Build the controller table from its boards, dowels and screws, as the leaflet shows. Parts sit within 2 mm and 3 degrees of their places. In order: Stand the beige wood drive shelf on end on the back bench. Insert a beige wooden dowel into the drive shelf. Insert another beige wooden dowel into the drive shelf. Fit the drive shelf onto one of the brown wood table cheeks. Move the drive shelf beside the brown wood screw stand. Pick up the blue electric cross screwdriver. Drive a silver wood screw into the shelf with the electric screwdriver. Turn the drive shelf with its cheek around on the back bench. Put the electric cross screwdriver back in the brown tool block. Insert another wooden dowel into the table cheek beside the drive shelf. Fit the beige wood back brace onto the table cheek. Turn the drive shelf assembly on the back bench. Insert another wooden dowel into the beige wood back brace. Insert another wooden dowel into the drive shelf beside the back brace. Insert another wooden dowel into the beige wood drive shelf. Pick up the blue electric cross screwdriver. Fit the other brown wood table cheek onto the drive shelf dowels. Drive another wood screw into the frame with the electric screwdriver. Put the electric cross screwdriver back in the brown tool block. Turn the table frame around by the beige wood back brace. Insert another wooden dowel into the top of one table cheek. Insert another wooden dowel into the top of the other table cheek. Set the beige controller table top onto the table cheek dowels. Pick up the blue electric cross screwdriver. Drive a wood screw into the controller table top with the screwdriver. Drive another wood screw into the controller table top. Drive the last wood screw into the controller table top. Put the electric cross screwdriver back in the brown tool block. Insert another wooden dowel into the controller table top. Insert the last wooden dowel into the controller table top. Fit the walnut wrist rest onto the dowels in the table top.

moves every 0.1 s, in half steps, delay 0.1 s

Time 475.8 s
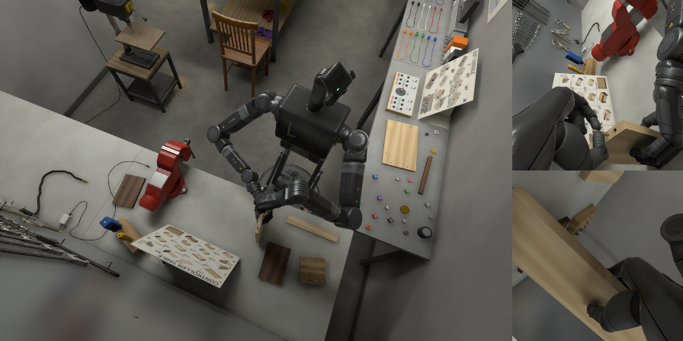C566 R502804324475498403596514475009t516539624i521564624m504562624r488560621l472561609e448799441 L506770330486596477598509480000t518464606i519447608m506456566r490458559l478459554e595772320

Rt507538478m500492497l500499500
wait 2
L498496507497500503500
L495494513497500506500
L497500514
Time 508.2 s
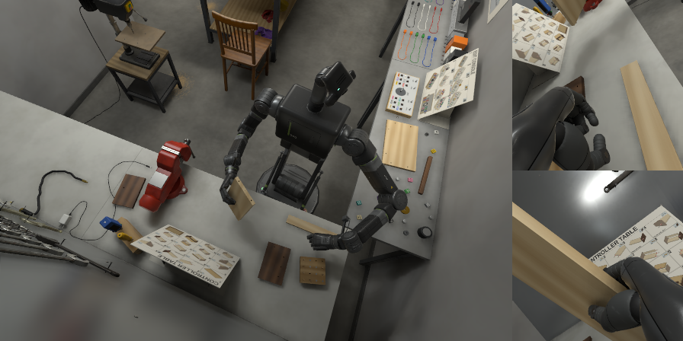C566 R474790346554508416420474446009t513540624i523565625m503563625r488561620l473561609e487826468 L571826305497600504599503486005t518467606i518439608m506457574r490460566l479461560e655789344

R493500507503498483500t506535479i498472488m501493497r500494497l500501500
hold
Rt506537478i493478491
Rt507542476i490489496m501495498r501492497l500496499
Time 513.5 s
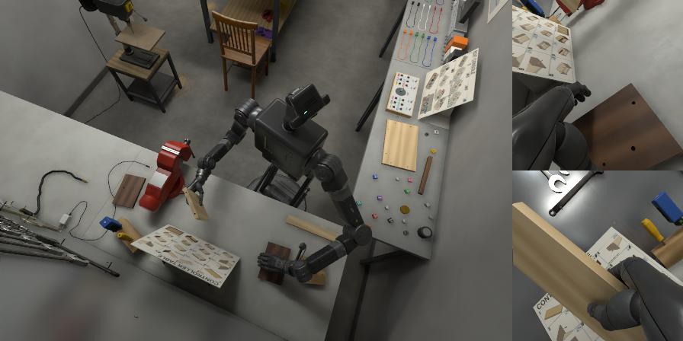C566 R432790342539503408409486461008t515540624i519565625m503562625r488559620l473558608e469826458 L521837282498600504595504468096t515529612i521376612m504377614r487377611l472383592e610792308

L500524503t500501500i500499500m500499500
Rt503538477i501472487r500497499 L499516501t500495503i500502501m500502500
L500508500t500499500i500501501m500501500
Lt500498501m500501501
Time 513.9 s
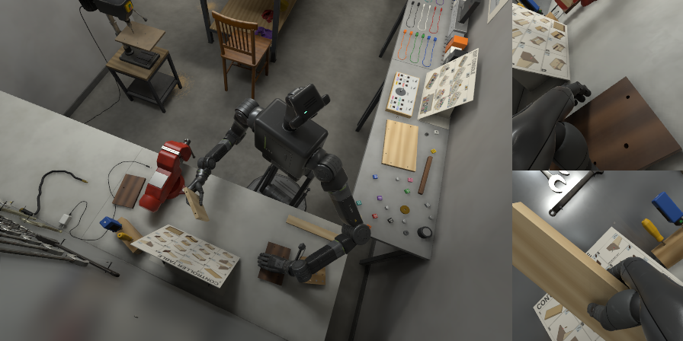C566 R432790342539503408409486461008t515540624i520564625m503562625r487560620l473558608e469826458 L521842282498600504595503468096t515527614i521378613m504378615r487377611l472383593e609794309

Rt503538478i499474489 Lt500495503i500503502m500502501
Lt500498502i500503503m500504503r500506504l500506505
Lt500499501i500504503m500504503
Ri504470487 L499498501t500499501i500504503m500503503r500506504l500505504
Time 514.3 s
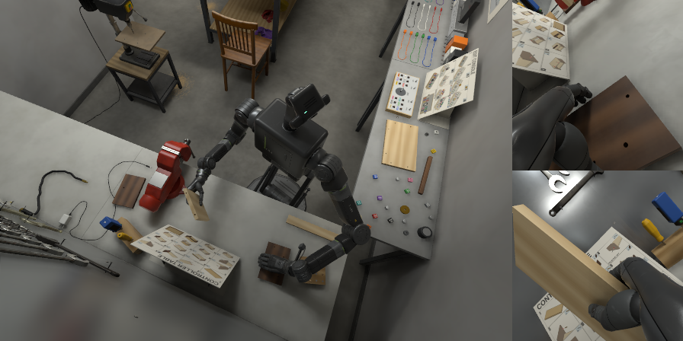C566 R432790342539502408409486461008t513540624i515564625m503562625r487559620l473559608e469826458 L521842282498600504595503468096t515525616i521380615m504381617r487380614l472388597e609794309

Lt500498501i500505503m500504503r500505503l500505504
Ri502471487m502490495 Lt500497501i500504503m500504503r500505503l500508505
Rt504540477i498476490m501491496 Lt500497502i500504503m500505503r500505503l500506504
Ri498478490l500498500 Lt500496502i500504503m500505503r500504503
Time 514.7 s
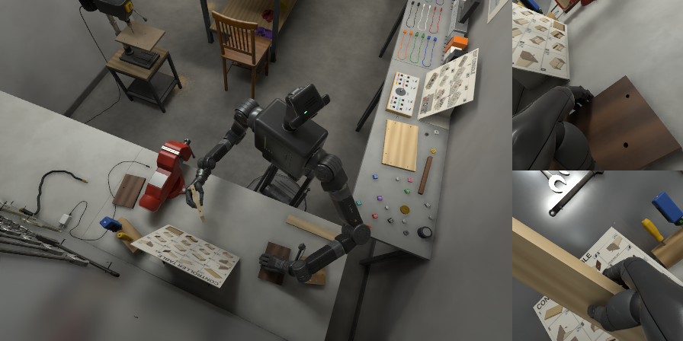C566 R432790342539502408409486461009t514538624i522562625m504562625r487561620l473560609e469826458 L521842282498600504595503468096t515522617i521385619m504386621r488387618l472397603e609794309

Rt505540477i500476489 Lt500496502i500501500m500505503r500499500
Ri501474488l499499500 Lt500498501i500503501m500501500r500501500l499497498
Rt506540476i496479491 Lt500493502i500506502m500502499r500504501
Lt500488504i500509504m500504500r500503501
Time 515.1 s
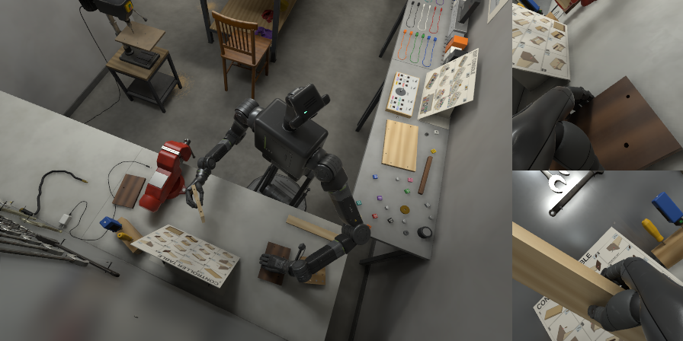C566 R432790342539502408409486461009t513538624i523562625m503562625r487561620l473560609e469826458 L521842282498600504595504468096t515520619i521387620m504387622r488387619l472398604e609794309

Ri498478490l500499500 Lt500487504m500505501
Rt507540477i499476489r500496499 Li500509503r500503501
Li500510503
Lt500489503r500504501
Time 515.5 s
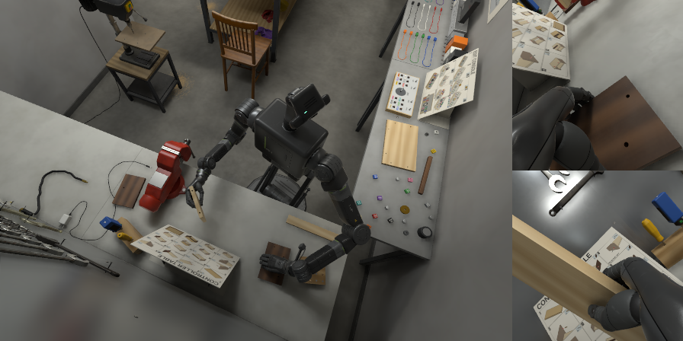C566 R432790342539503408409486461009t513539624i523563625m503562625r487561620l473560609e469826458 L521842282498600504595503468096t515518620i521387620m504387622r487387619l472399604e609794309

Ri497478491 Lm500506501
hold
L499498501
L497486503
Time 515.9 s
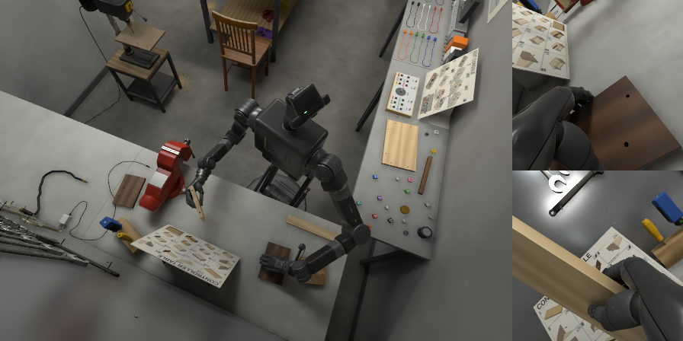C566 R432790342539502408409486461009t513539624i523563625m503562625r487561620l473560609e469826458 L521842282498600504595503468096t515518620i521387620m504387622r487387619l472399604e609794309

L497470503499502501500
L495456510494512506500t497489502i500511504
Rt508540477i497477490 L495452521490522510500
L501454530490530510500
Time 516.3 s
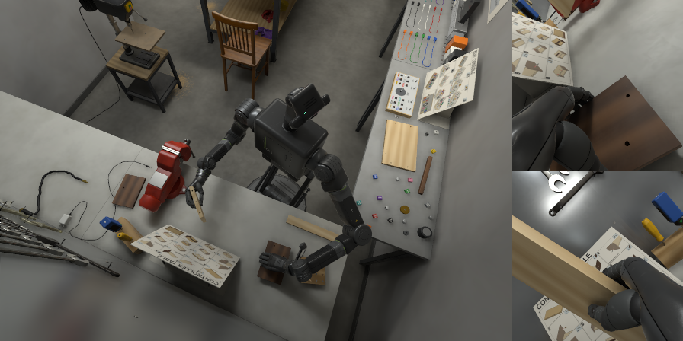C566 R432790342539503408409486461009t514539624i523563625m503562625r487561620l473560609e469826458 L520836283496600502593504463096t517517620i521386620m504387622r487387618l472399604e610793308

L508462534491534505500
L509474530494536503500
L505490523494538500500t496491502i500512504m501507502r501505502
L502500514496538498500
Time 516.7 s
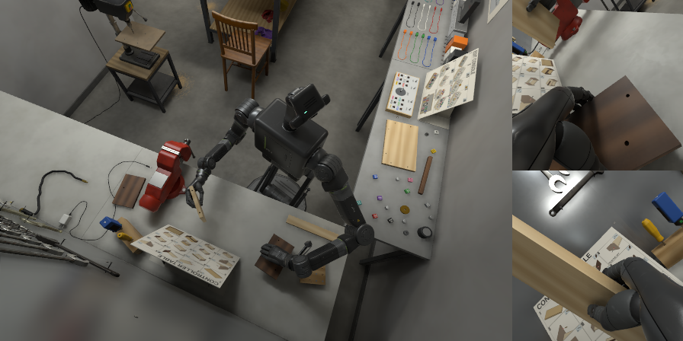C566 R432790342539502408409486461009t514539624i523563625m503562625r487561620l473560609e469826458 L521829289492600497580505441096t516517620i521386620m504387622r487387618l472398604e611790307

L501504510497538497500
L501506507499536496500
L500506506499536496500
L500506503499536496500
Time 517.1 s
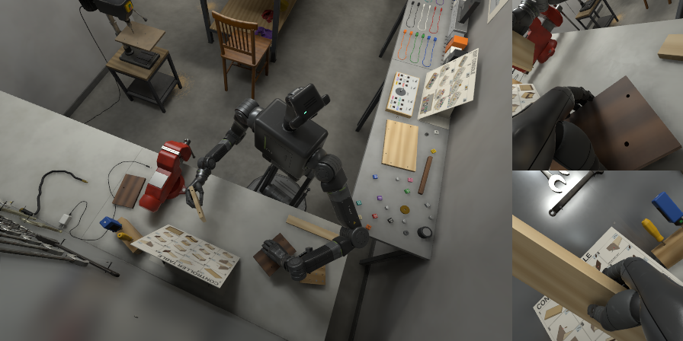C566 R432790342539503408409486461009t514539624i523563625m503562625r487561620l473560609e469826458 L522831291493600497561502421096t516517620i521387620m505387622r488387619l472398604e606791305

L497506503499538496500
L497506500499538496500t496491502m500507501r500506502
Rt508540477r501495498l501498499 L496506498499538496500
L496506498499538496500
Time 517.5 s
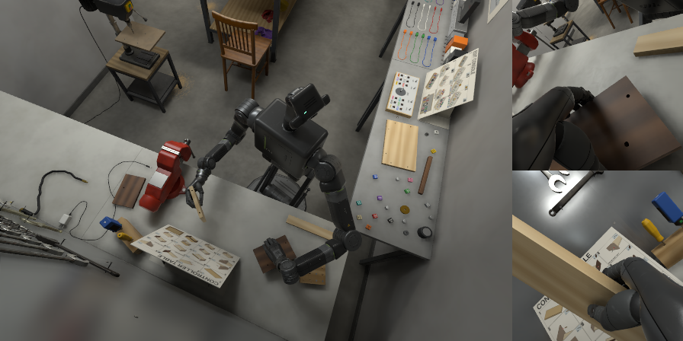C566 R432790342539503408409486461009t514539624i523563625m503562625r487561620l473560609e469826458 L522833291495600498537500407096t515518620i521387620m505387622r488387619l472398604e598792302

L497504500502536496500
L497504500502536496500e464490485
L496504498502538496500e467480479
Rt508540476i496476489l500498499 L497502497502538496500t497492501l500497498e465476478
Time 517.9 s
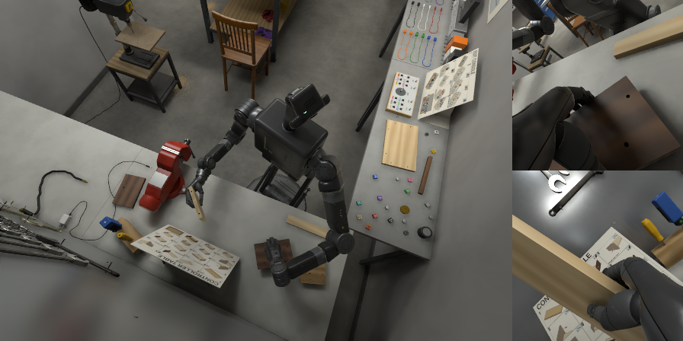C566 R431790342539502408409486461009t515539624i523563625m503562625r487561620l474559609e469826458 L521835290498600500511500401096t515518620i521387620m504387622r488387619l472398604e590792299

L497502497502536496500e467478482
L497502497502536496500e465476484
Ri505472488l499501501 L497504497502538496500e465476484
Rt505538477i505470487m501491496r501500501 L497504497502538496500e465476484
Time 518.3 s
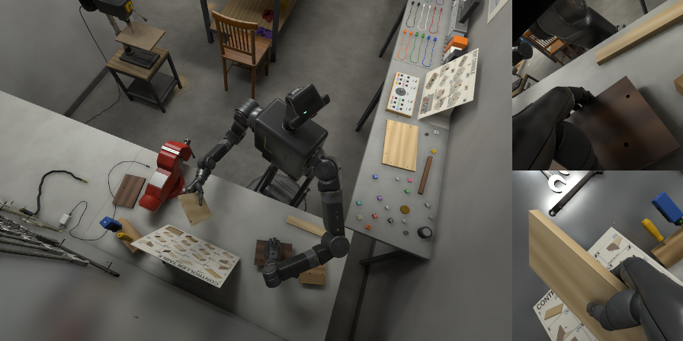C566 R431790342539503408409486461007t517541624i515565625m503561625r488557619l474558608e469826458 L521836289501600501484502401096t515518619i521387620m504388622r488388619l473398603e582787295

L497504500502536496500e466478488
Rt503538478r500498500 L497508500500530497500e472480491
Ri501471487r500496499l500501500 L499514499500522497500e479482492
L500518500t498492502r501507502e486490494
